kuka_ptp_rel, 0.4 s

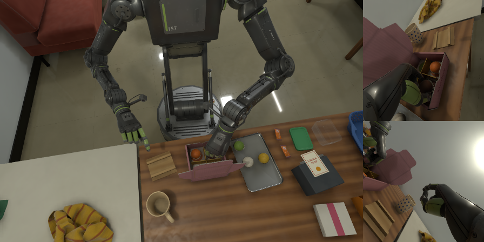R joints 1 42 -17 117 14 -17 9, 519 -206 145, 76 12 -63, 51 48 71, 0, tips 33 78 94, 29 110 121, 5 40 64, -10 37 59, -22 37 55. L joints 47 30 -57 95 46 -66 15, 518 80 48, -4 3 -100, -80 60 5, 18, tips 15 -23 125, 15 -69 125, 6 -43 72, -10 -40 64, -21 -39 57. Torso joints 422. Base. Camera 795 -14 876, -45 -3 -89, 5 100 -6

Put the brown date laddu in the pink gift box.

L: PTP_REL {A1 -1.41, A2 -0.40, A3 -0.48, A4 -1.59, A5 -1.05, A6 2.13, A7 -0.63}
L: GRIP(17.2)
L: SET_thumb({thumb_x 0.1, thumb_y 1.5, thumb_z 0.8})
L: SET_index({index_x 0.0, index_y -2.8, index_z 0.4})
L: SET_little({little_x -0.2, little_y 0.0, little_z 1.1})
